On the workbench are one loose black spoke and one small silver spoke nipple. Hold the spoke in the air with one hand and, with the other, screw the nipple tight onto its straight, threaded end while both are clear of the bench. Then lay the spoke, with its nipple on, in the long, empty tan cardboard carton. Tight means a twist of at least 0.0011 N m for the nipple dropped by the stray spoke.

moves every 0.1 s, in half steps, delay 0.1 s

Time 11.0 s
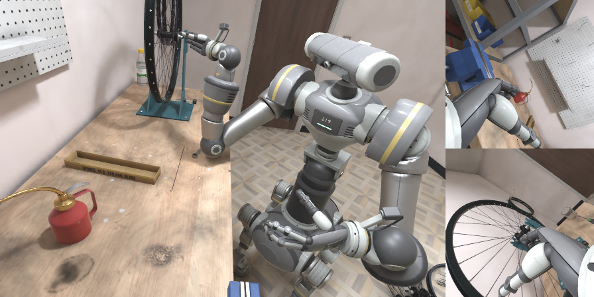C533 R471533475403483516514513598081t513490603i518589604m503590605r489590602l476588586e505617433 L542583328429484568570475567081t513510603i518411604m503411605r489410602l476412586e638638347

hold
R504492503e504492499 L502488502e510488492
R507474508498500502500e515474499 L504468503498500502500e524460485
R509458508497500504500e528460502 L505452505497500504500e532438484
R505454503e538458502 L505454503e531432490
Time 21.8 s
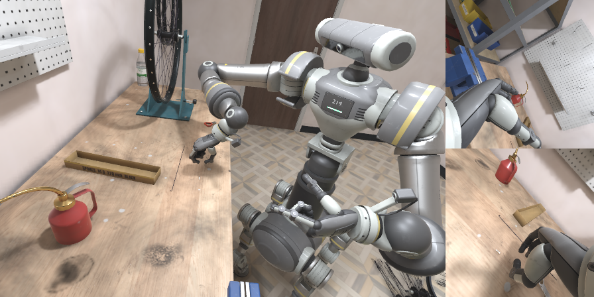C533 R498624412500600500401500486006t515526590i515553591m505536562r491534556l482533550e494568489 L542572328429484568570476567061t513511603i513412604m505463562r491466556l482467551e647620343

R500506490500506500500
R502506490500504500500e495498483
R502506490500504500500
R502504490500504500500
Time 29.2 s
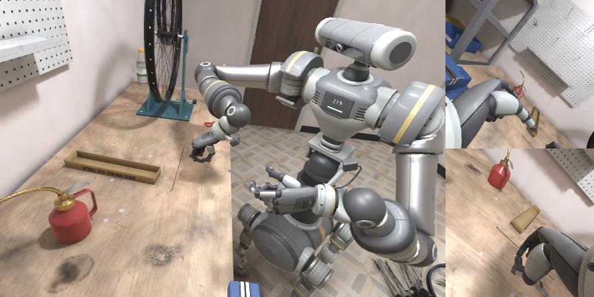C533 R496614404499600500400499496000t515532590i516544591m506536558r492534552l482533547e491566479 L530579347436513576576496565031t514491605i513432592m505463562r491466556l482467551e639619342

R474400480503478505500 L460520563464510497500t499500488i501510500
R474400478503476507500 L460520565464510497500t500495491i501505500
R474400478503476507500 L460520565466508497500t500491494i500505500
R476402479503478507500e499456496 L460520565466508497500t501490497i501504500
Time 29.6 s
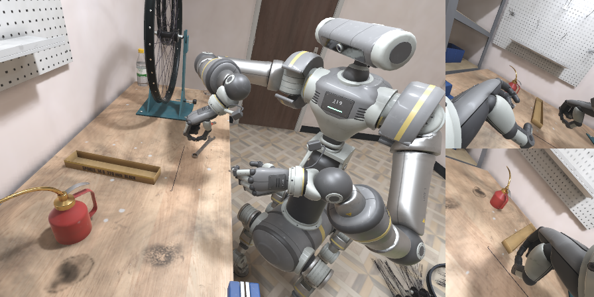C533 R490592399494600502402495479000t515532590i516544591m506536558r492534552l482533547e491556479 L520584361443535574581511557027t513492593i514443592m505463562r491466556l482467551e629618342

R475402481503478507500e502454492 L459520567466510497500t501490499
R474402480503478505500 L461520567466510497500t501489500i500502500
R475406481503478505500 L461520567466510497500t501490500
R479418483503480507500 L460520565466510497500t500501499i500503499r500500499l501500499
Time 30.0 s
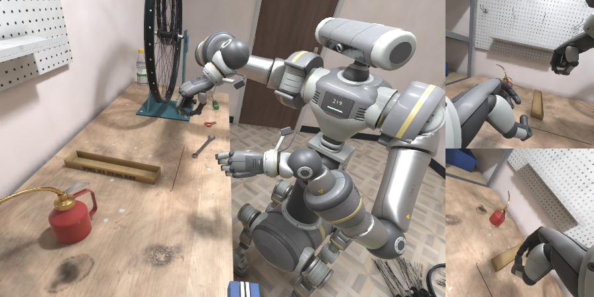C533 R485570395490599503408491462000t515532590i516544591m506536558r492534552l482533547e491547478 L511589376449556566585522547013t514480591i515447592m505463562r491466556l482467551e617616344

R481432486503484505500 L460520565466510497500t500503499m500500498r500500498l501500498
R486450489502490502500 L459520567464510497500t500501500i500501500m500501500r500500499l501500500
R491466494500492502500 L461520569464510497500t500497500i500499500m500500501
R495482497500496502500 L461522567466510497500t500496500r500500501l500500501
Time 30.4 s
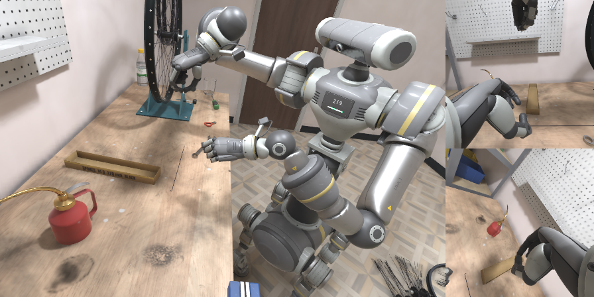C533 R481554391486599503413489451000t515532590i516544591m506536558r492534552l482533547e491541475 L502595390456573552590530533010t514479590i515449591m505463561r491466555l482467549e604612348

L461522567466510497500t500499500i500500499
L459520567466508497500t500499499i500502499m500500498r500500499l500500499e439464526
L459522569466510497500t500498500i500500501m501500500r500499500l500499500e436446515
L462528564469510493500i500501500m500500499r500500499l500500499e437432509
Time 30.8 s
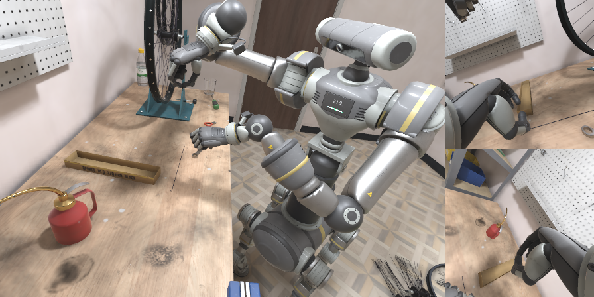C533 R480552391485599503414489450000t515532590i516544592m506536558r492534552l482533547e491541474 L493600404462586534592534517007t514476590i515448591m505463562r492466555l482467550e590606354

Rt500501500i500497499 L462536555472508488500t500498500i500501500m500500499r500500498l500500499e438426514
L465544542479506483500t500501500i500499500m500500501r500500501l500500501e445428519
L469550530484504478500t500499500m500500501r500500501l500500501e452436523
L474550517490502478500e462446525
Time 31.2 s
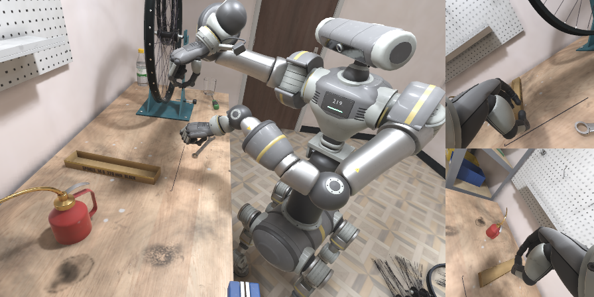C533 R480552391485599503414489450000t515531590i516543592m506536558r492534552l482533547e491541474 L484608416472595517596528504005t514474590i515449591m505463561r492466554l482467549e577591357

L478548508494502478500t500499500e470460524
L479546504496502479500e477476532
L481546502496500479500
L485538503498500481500
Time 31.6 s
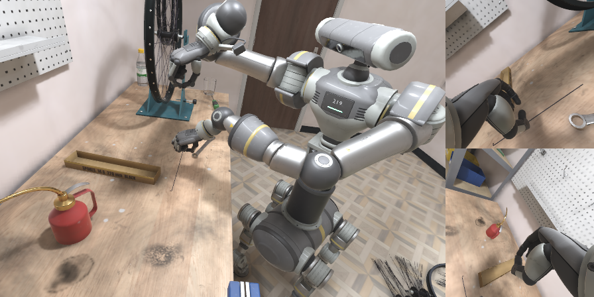C533 R480552391485599503414489450000t515531590i516543592m506536558r492534552l482533547e491541474 L480619418489599512599511502005t514473590i515448591m505463562r492466555l482467550e569582363

L489528504499500485500
L494514501
L498504500
hold
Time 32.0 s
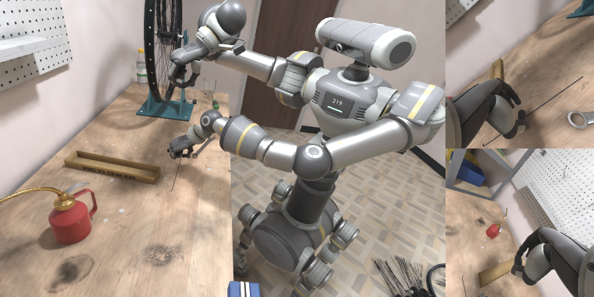C533 R480552391485599503414489450000t515531590i516543592m506536558r492534552l482533547e491541474 L477626419500599511600500502005t514473590i515448591m505463562r492466555l482467550e567581370

hold
hold
L498504500
L498508498
L498510498498502500500
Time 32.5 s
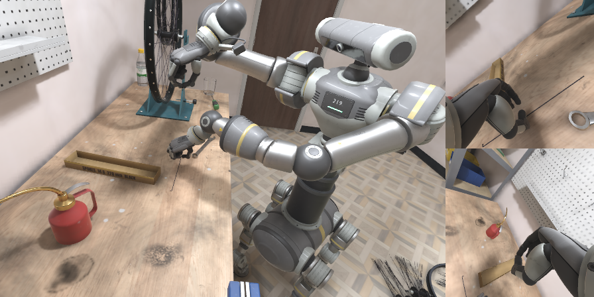C533 R480552391485599503414489450000t515531590i516543592m506536558r492534552l482533547e491541474 L477626418499599511600500502005t514473590i515448591m505463562r492466555l482467550e567582370

L498510498
L498510500500502498500
L498510500
L498510500500502500500
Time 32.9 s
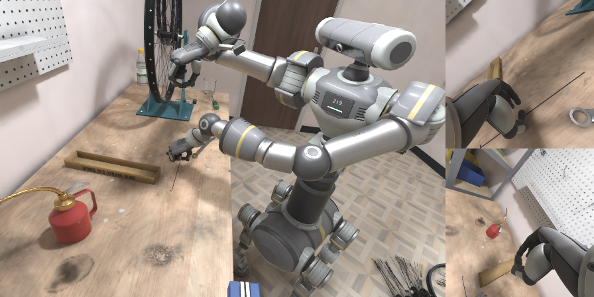C533 R480552391485599503414489450000t515531590i516543592m506536558r492534552l482533547e491541474 L477629418500599510600499501005t514473590i515448591m505463562r492466555l482467550e567582371

L498510498
L498508498
L500508500
L500510502
